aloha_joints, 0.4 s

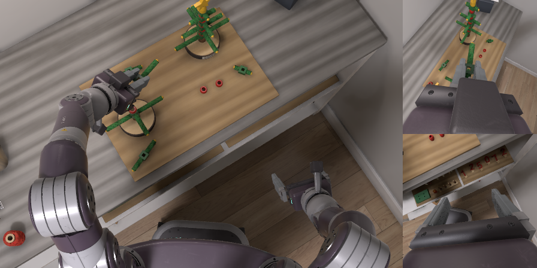R joints 30 -10 44 136 118 31 14, 332 -228 971, 56 21 -80, 35 -94 0, 94. L joints 14 17 2 120 -96 -35 60, 520 176 1099, 61 -43 -67, -58 -82 0, 21. Torso joints 721. Base. Camera 148 8 2163, 22 1 -97, 7 -100 1
[0.251, 0.303, 0.042, 2.096, -1.682, -0.605, 1.040, 0.23, 0.527, -0.174, 0.775, 2.378, 2.059, 0.548, 0.239, 1.00, 0.721, 0.000, 0.000, 0.000]

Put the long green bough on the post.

[0.421, 0.331, 0.040, 2.077, -1.838, -0.764, 0.990, 0.00, 0.527, -0.175, 0.775, 2.377, 2.060, 0.547, 0.238, 1.00, 0.721, 0.000, 0.000, 0.000]
